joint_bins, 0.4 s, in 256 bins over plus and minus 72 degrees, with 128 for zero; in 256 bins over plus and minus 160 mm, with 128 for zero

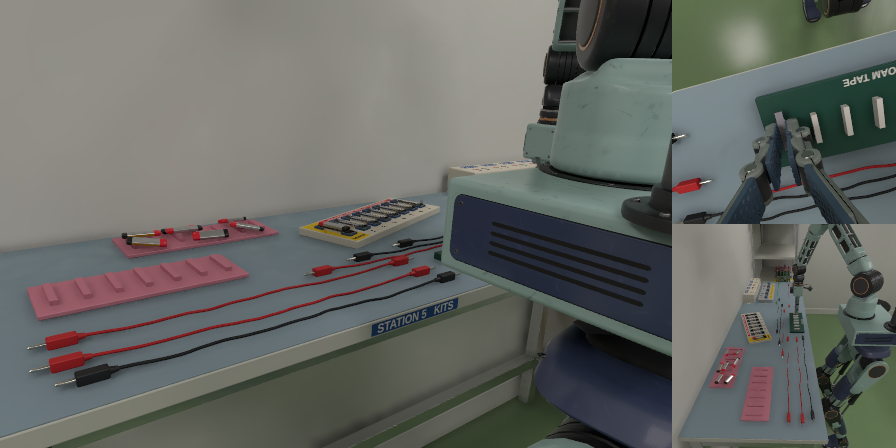R joints 48 39 -4 113 6 29 -56, 309 -352 42, 0 0 -100, 0 100 0, 8. Torso joints 399. Base. Camera -188 500 284, 77 -58 -27, -60 -80 4

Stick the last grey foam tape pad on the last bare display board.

123 125 128 123 127 136 132 13 128 128 128 128
